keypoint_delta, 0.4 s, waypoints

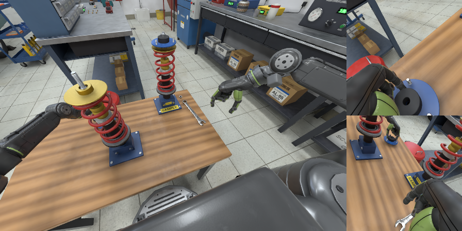R 199 351 337, -8 98 -17, -88 1 48, 39, tips 15 10 124, 15 84 126, 6 44 74, -10 40 66, -22 39 59. L -404 549 430, 26 97 0, 1 -1 -100, 29, tips 14 -16 124, 16 -74 125, 6 -45 62, -10 -42 56, -22 -42 51. Base. Camera 1204, 0 77 64, 100 0 0

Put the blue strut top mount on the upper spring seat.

R500500499497499503505499498t500500500m500500500r500500500l500500500 L527342510499500516498500487t503473494i503526493m500500500r500500500l500501500 B500500500
